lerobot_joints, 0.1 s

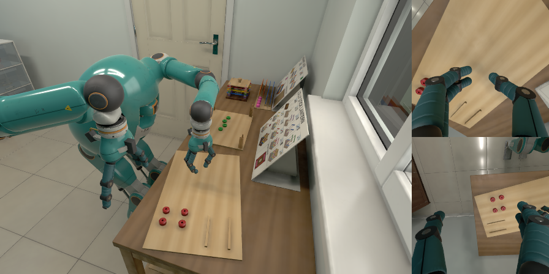R joints 116 122 -68 111 113 -104 -70, 365 -472 251, 0 0 -100, 0 100 0, 126, tips 0 -75 146, 12 74 147, -12 74 147. L joints 125 6 -72 59 -90 93 127, 469 -196 94, 0 0 -100, 68 74 0, 30, tips 0 24 146, 12 -23 147, -12 -23 147. Torso joints 346. Base. Camera 673 -791 666, -25 78 -57, 95 32 3
{"right_j1.pos": 116.3, "right_j2.pos": 122.1, "right_j3.pos": -67.5, "right_j4.pos": 110.8, "right_j5.pos": 112.8, "right_j6.pos": -104.0, "right_j7.pos": -70.0, "right_grip.pos": 100, "right_thumb_x.pos": 0.0, "right_thumb_y.pos": -74.9, "right_thumb_z.pos": 145.6, "right_index_x.pos": 11.5, "right_index_y.pos": 73.7, "right_index_z.pos": 146.7, "right_middle_x.pos": -11.5, "right_middle_y.pos": 73.6, "right_middle_z.pos": 146.7, "left_j1.pos": 125.1, "left_j2.pos": 5.7, "left_j3.pos": -72.2, "left_j4.pos": 58.7, "left_j5.pos": -90.3, "left_j6.pos": 92.6, "left_j7.pos": 127.0, "left_grip.pos": 24, "left_thumb_x.pos": 0.0, "left_thumb_y.pos": 24.0, "left_thumb_z.pos": 145.6, "left_index_x.pos": 11.5, "left_index_y.pos": -23.2, "left_index_z.pos": 146.5, "left_middle_x.pos": -11.5, "left_middle_y.pos": -23.3, "left_middle_z.pos": 146.7, "t1.pos": 345.7, "forward.pos": 0.0, "left.pos": 0.0, "turn_left.pos": 0.0}

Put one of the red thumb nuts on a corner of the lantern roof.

{"right_j1.pos": 116.3, "right_j2.pos": 122.1, "right_j3.pos": -67.5, "right_j4.pos": 110.8, "right_j5.pos": 112.9, "right_j6.pos": -103.9, "right_j7.pos": -70.0, "right_grip.pos": 100, "right_thumb_x.pos": 0.0, "right_thumb_y.pos": -74.9, "right_thumb_z.pos": 145.6, "right_index_x.pos": 11.5, "right_index_y.pos": 73.6, "right_index_z.pos": 146.8, "right_middle_x.pos": -11.5, "right_middle_y.pos": 73.6, "right_middle_z.pos": 146.8, "left_j1.pos": 125.6, "left_j2.pos": 3.1, "left_j3.pos": -72.4, "left_j4.pos": 54.6, "left_j5.pos": -90.7, "left_j6.pos": 91.7, "left_j7.pos": 126.3, "left_grip.pos": 24, "left_thumb_x.pos": 0.0, "left_thumb_y.pos": 24.5, "left_thumb_z.pos": 145.6, "left_index_x.pos": 11.5, "left_index_y.pos": -23.1, "left_index_z.pos": 146.6, "left_middle_x.pos": -11.5, "left_middle_y.pos": -23.2, "left_middle_z.pos": 146.7, "t1.pos": 345.7, "forward.pos": 0.0, "left.pos": 0.0, "turn_left.pos": 0.0}
